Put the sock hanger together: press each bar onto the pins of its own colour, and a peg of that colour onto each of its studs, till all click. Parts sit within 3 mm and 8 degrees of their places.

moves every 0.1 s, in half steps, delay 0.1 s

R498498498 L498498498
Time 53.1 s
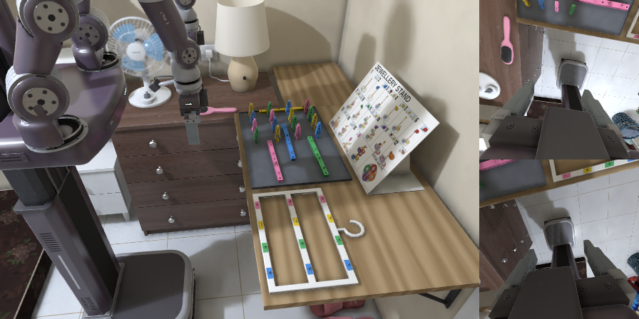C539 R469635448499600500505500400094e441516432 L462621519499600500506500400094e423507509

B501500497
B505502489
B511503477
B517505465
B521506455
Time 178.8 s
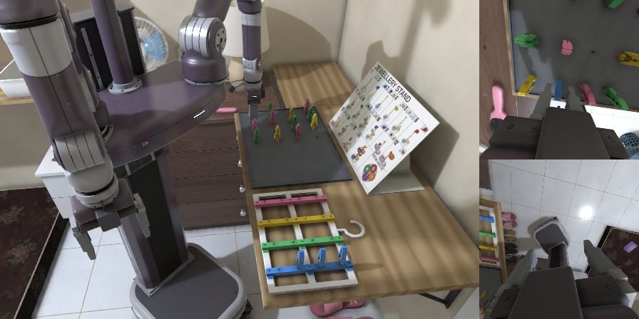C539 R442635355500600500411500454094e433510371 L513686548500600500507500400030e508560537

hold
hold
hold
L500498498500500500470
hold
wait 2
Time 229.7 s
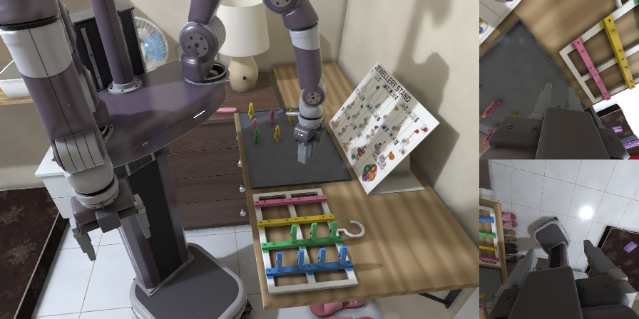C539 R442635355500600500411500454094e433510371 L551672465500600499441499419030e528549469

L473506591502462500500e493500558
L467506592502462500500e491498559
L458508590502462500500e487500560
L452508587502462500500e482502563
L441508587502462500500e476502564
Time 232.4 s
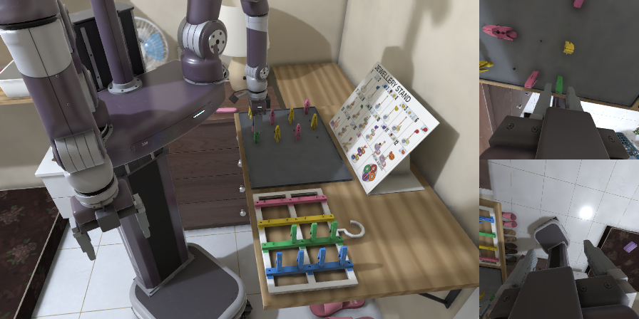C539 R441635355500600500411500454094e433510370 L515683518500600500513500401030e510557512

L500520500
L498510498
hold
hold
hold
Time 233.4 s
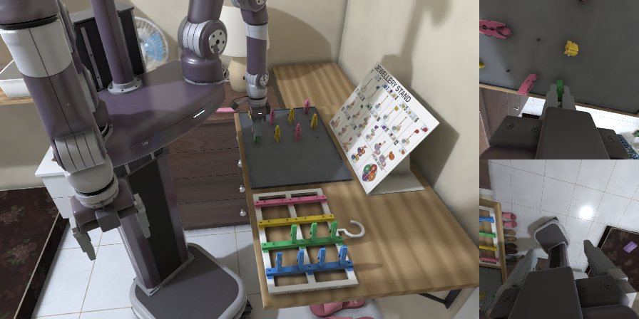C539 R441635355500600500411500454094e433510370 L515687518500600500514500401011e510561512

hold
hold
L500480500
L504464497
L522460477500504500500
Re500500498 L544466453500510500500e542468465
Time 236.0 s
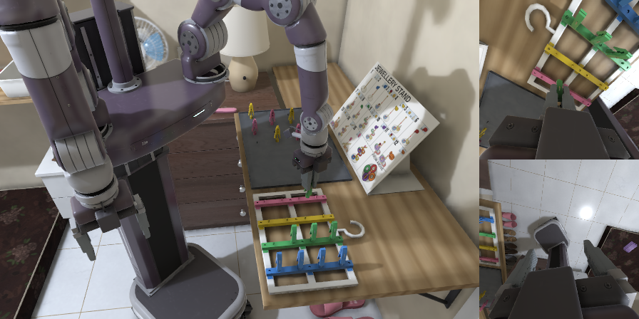C539 R441635355500600500411500454094e433510370 L545671425501600500409501459011e527548438

L423494409498536502500
L423494409498534500500
L426498411498530500500
L429502416498528502500
L443508436498518502500
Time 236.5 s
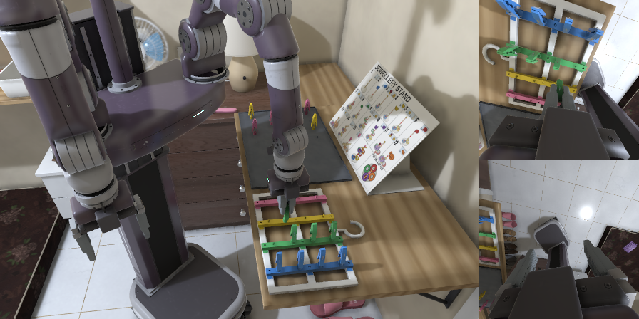C539 R441635354500600500411500454094e433510370 L527670402501600500401501487011e512549423

L461512459498510502500
L482510479
L495504493498502500500
hold
hold
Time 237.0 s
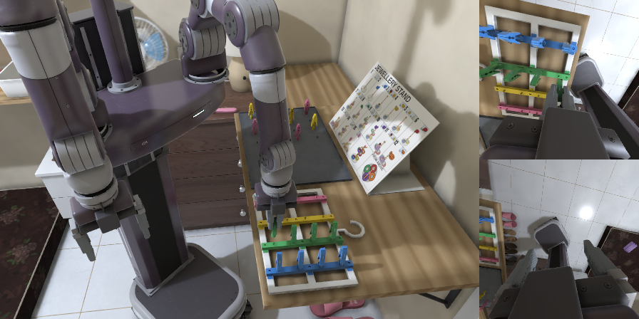C539 R441635354500600500411500454094e433510370 L522672396500600500400500492011e508551419

hold
hold
hold
L499520504
L499540506
L499542504
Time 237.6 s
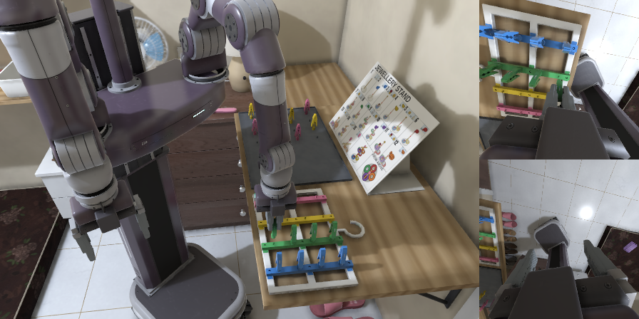C539 R441635354500600500411500454094e433510370 L521677396500600500400500492011e509555418

L500530502
L500522502
L499520504
L499522504
L498526502
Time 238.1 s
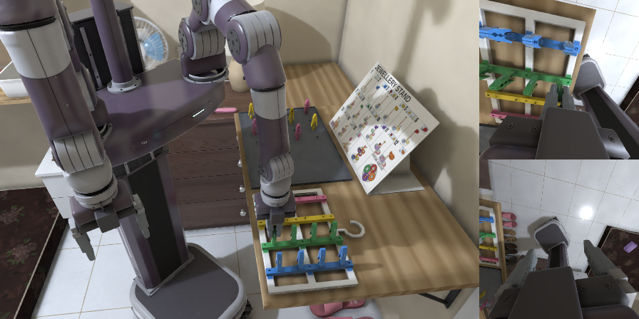C539 R441635355500600500411500454094e433510370 L522681396501600499400500492011e510559417

hold
hold
L499508504
L499502504
L499500504
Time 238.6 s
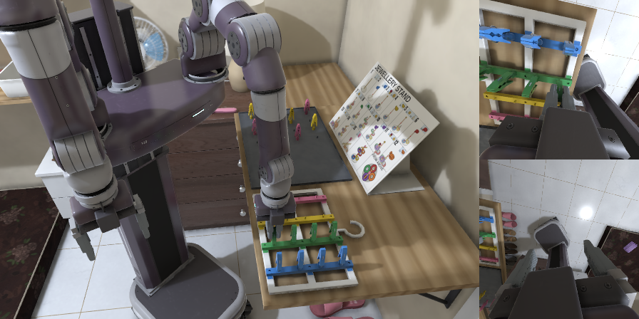C539 R441635355500600500411500454094e433510370 L522682396500600499400500492011e510560417

hold
hold
L499500504500500500519
hold
hold
hold
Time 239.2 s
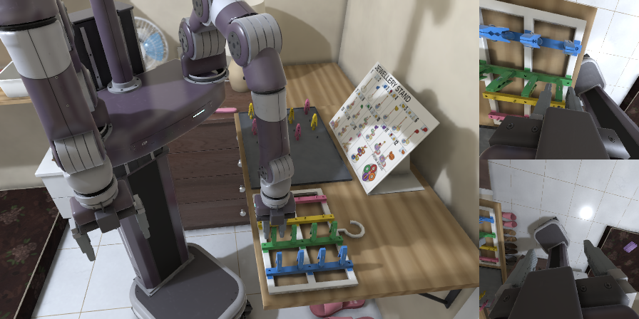C539 R441635354500600500411500454094e433510370 L522683396500600500400500492030e510560417

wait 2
L498494502
L500474502
L502450508
L510430531500496500500
L519424555500490500500
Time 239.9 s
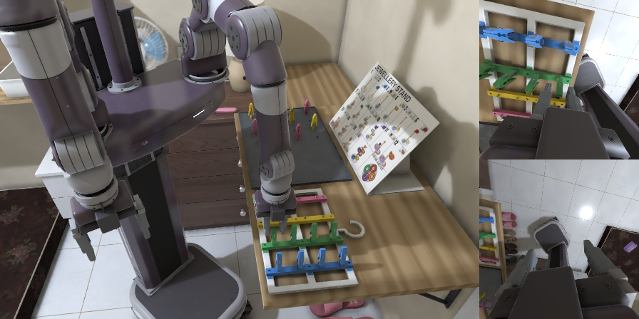C539 R441635354500600500411500454094e433510370 L522676397500600499400500491030e509551420

L530446582500482500500
L538474601502474500500
L540496612502468500500
L542506612502466500500
L540510612502464500500
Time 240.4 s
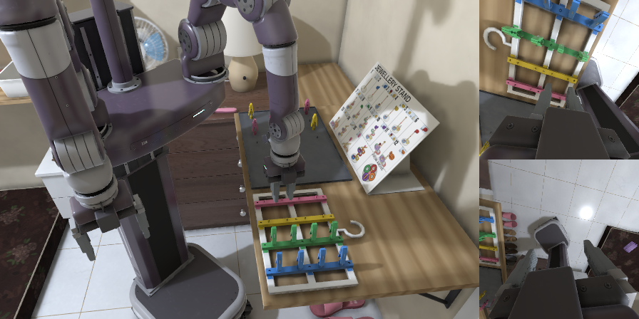C539 R441635355500600500411500454094e433510370 L530667420500600499404500471030e519542435

L540508612502462500500
L540508610500462500500e543506577
Re499500504 L539508608500462500500e529510586
L537508607500460500500e525510587
L537506605502460500500e530508582
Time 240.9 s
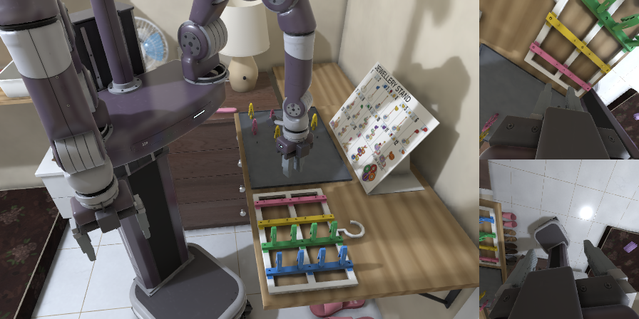C539 R442635355500600500411500454094e433510370 L541669447500600499419500441030e529544455

L537508605502460500500e532508579
L536510603502460500500e528510580
L536508603500460500500e520512582
Re498500500 L535508605500460500500e514514581
L537508607502458500500
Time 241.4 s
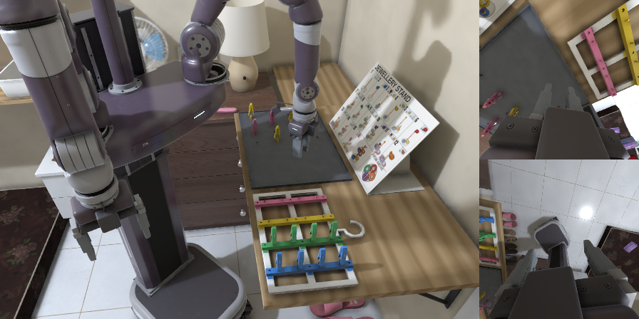C539 R442635355500600500411500454094e433510371 L550671473500600499445499417030e535547476

L535508607502460500500
L537508609502460500500
L540508610502460500500
L540508612502460500500
L538508613502462500500
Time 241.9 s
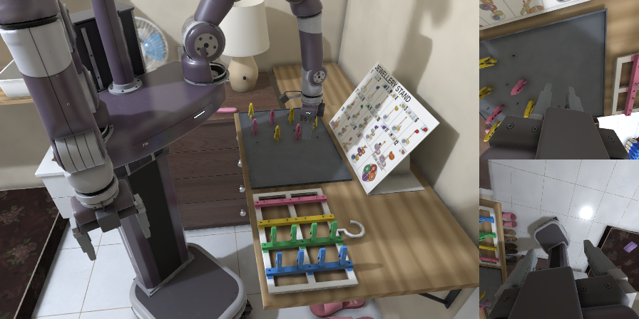C539 R442635355500600500411500454094e433510371 L560674500500600499477499403030e538552495

L536510611504466499500
L538510611504468499500
L538508611502472500500
L537506605502478498500
L526506583502488498500
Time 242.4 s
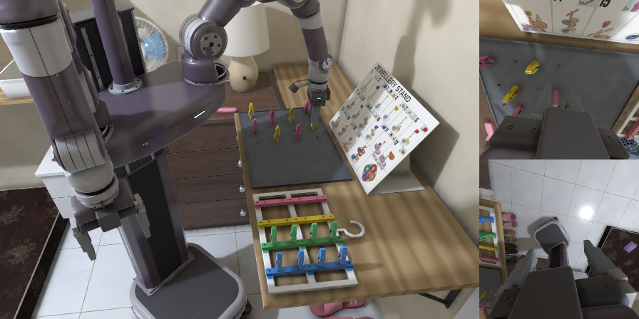C539 R442635355500600500411500454094e433510371 L569676525499600499503499400030e538559508

L517504558502494500500
L508502531
hold
hold
hold
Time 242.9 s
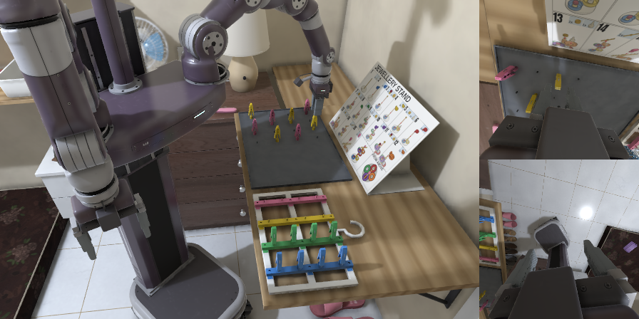C539 R442635355500600500411500454094e433510371 L574677539500600500509500400030e539565515

hold
hold
hold
L498496498
hold
hold
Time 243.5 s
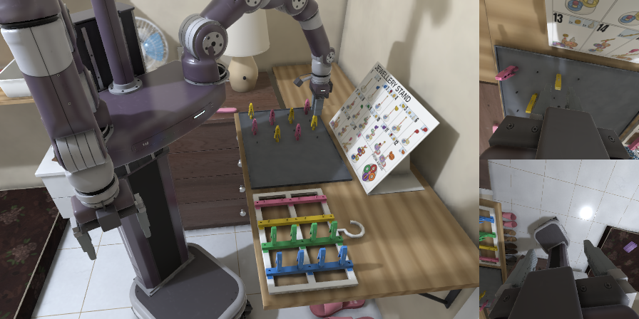C539 R442635355500600500411500454094e433510371 L574677538500600500509500400030e539565515

hold
L496520501500502500500
L496540503
L496546503500502500500
L498536502
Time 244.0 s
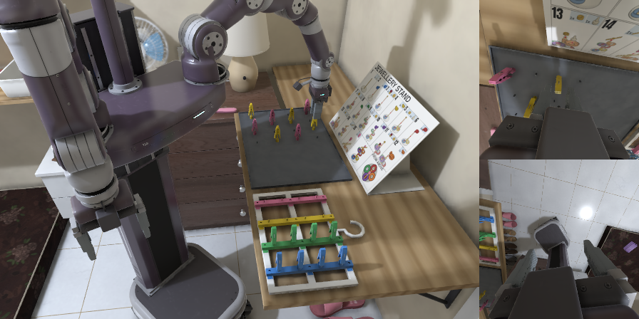C539 R442635355500600500411500454094e433510371 L573684539499600500508500400030e539571516

L498520500
hold
hold
hold
hold
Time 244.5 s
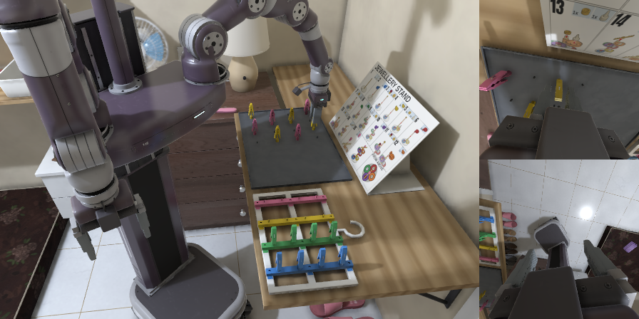C539 R442635355500600500411500454094e433510371 L573686539500600500508500400030e540573516

L498498500500500498470
hold
L498496498500500500500
hold
hold
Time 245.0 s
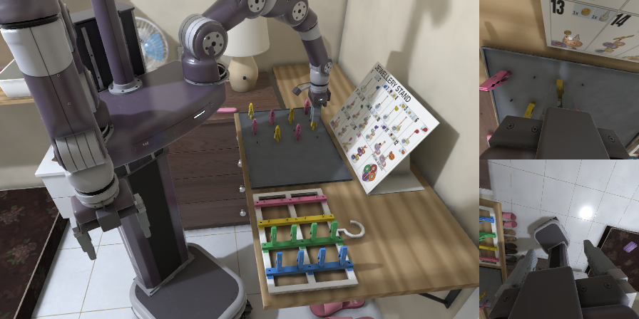C539 R442635355500600500411500454094e433510371 L573686539500600500508500400011e539573516

hold
L498482500
L497464494
L494458469500504500500
L490464437500510500500
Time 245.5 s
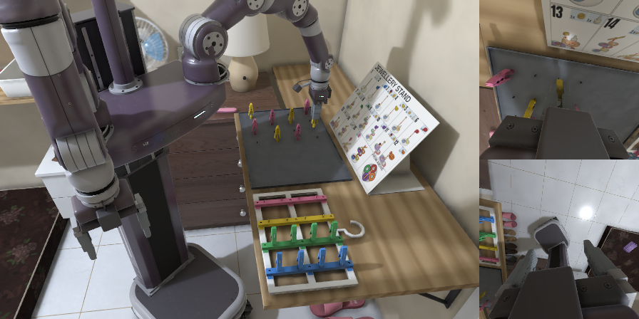C539 R442635355500600500411500454094e433510371 L573681537500600500507500400011e539567514

L489472411500522500500
L488480394500532500500
L487486392498536500500
L486488397498538500500
L487490401498540500500
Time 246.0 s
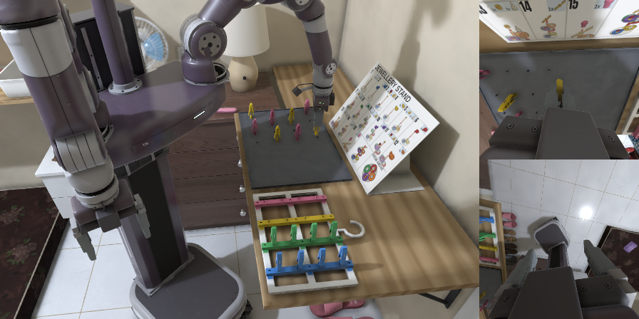C539 R442635355500600500411500454094e433510371 L570676511501600501481501402011e541557499

L488490405498540500500
L488490409498538500500
L487492411500540500500
L488492415500540500500
L488492415498540500500
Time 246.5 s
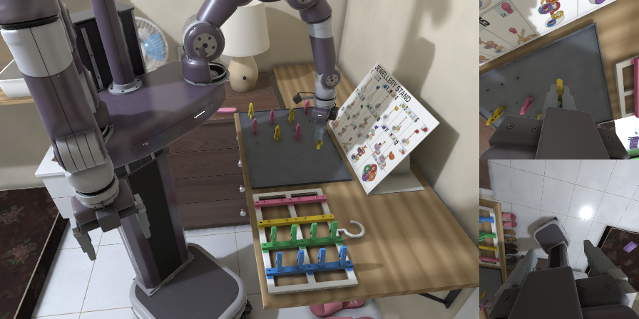C539 R442635355500600500411500454094e433510371 L568674490500600501451501413011e541553487

L490492416498538500500
L490492416498538500500
L488492417498540500500
L488492415498540500500
L488492415498540500500
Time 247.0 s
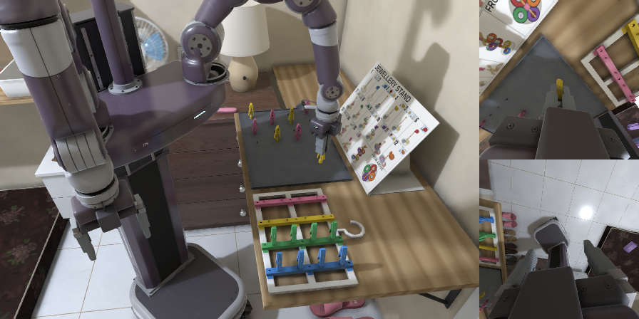C539 R442635355500600500411500454094e433510371 L566673469500600500424500435011e540551472

L489492412498540500500
L489492411498540500500
L488492407498538500500
L487492401498538500500
L488492396498538500500
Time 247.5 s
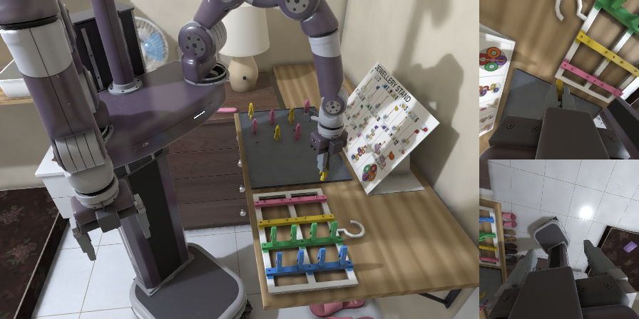C539 R442635355500600500411500454094e433510371 L563671443500600500405500468011e536550453

L485496393498536500500
L488500394498532500500
L488508417498522500500
L493510444498512500500
L497508474
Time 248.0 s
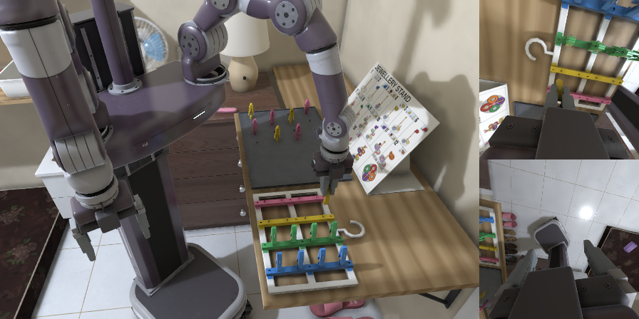C539 R442635354500600500411500454094e433510371 L560672420500600500400500491011e532554439

hold
hold
hold
hold
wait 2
L496520503
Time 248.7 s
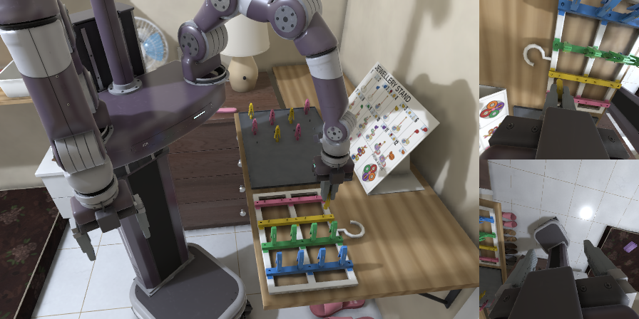C539 R442635355500600500411500454094e433510371 L560672419500600499400500491011e532554438

L494540503
L494542503
L498530502
L498522502
L498518502
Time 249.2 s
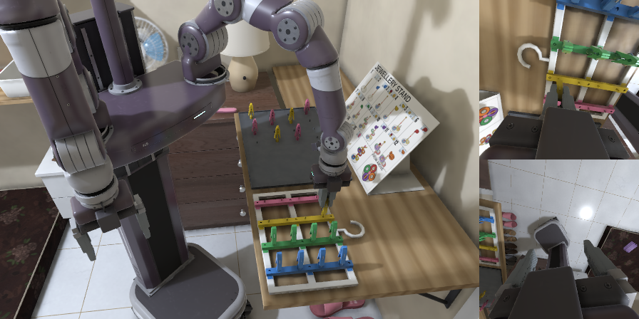C539 R442635354500600500411500454094e433510371 L560680419500600499400499491011e534561437

L496520501
L496524501
hold
L496516503
L496508503
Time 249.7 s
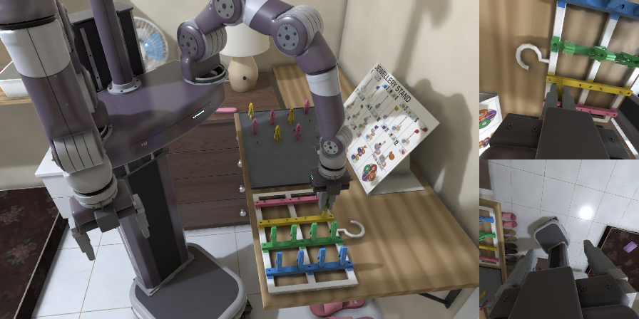C539 R441635355500600500411500454094e433510371 L560682419500600500400500491011e534563437

L496502503
L496500503500500500500
hold
hold
L496500503500500500519
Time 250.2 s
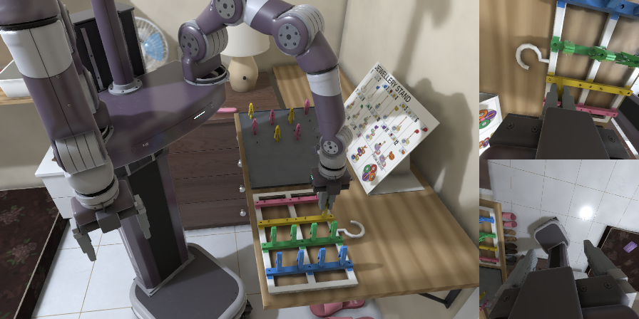C539 R442635354500600500411500454094e433510371 L560682419500600499400500491011e534562437

hold
L500498500
hold
hold
hold
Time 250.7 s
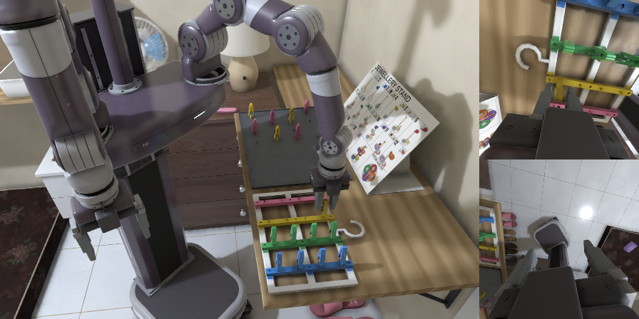C539 R442635355500600500411500454094e433510371 L560682419500600500400500491030e534563437

L499496504
L497484517
L496474533500498500500
L494474564500490500500
L494480595500478500500
L495486611500470500500
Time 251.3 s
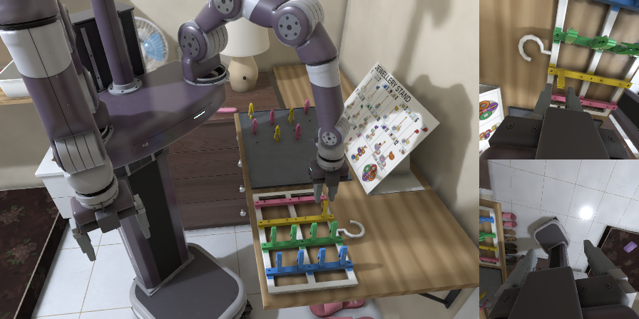C539 R441635354500600500411500454094e433510371 L559678429501600499401500487030e535556445

L493492613500466500500
L493496611500464502500
L492496607502464502500
L494496603502462500500
L493496599502462500500
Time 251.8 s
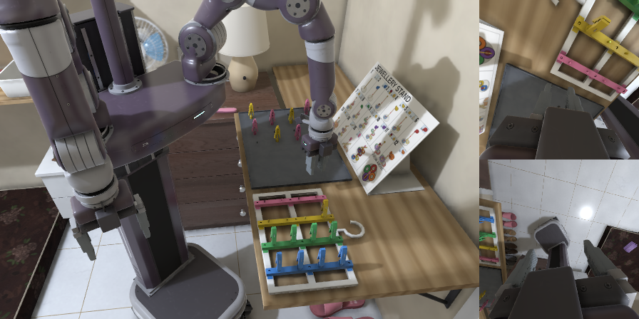C539 R442635355500600500411500454094e433510371 L558676457500600499410500457030e538552464

L492496597502462500500
L492496595502462500500
L494496595502462500500
L494496593500462502500
L494496593500460502500
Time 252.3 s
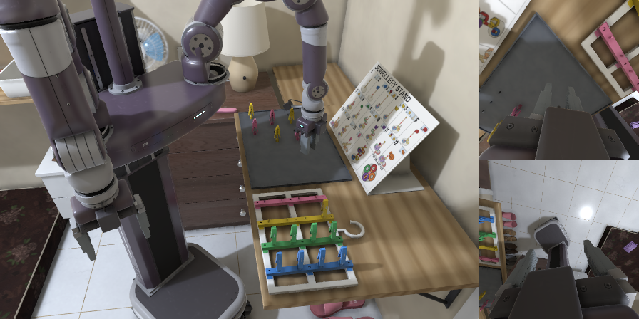C539 R442635355500600500411500454094e433510371 L556675481501600499429500429030e539551482

L494498593502460500500
L494496593502462500500
L494496593502462500500
L492496597502462500500
L492496597502462500500
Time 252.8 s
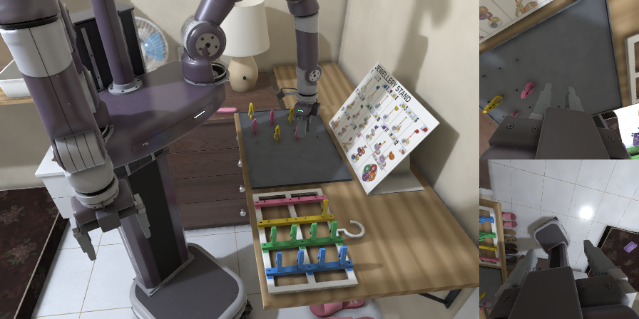C539 R442635355500600500411500454094e433510371 L555675502501600499455500411030e537551496

L493496601502462500500
L492496605502462502500
L493498609502462502500
L492498614500462500500
L493502611500466500500
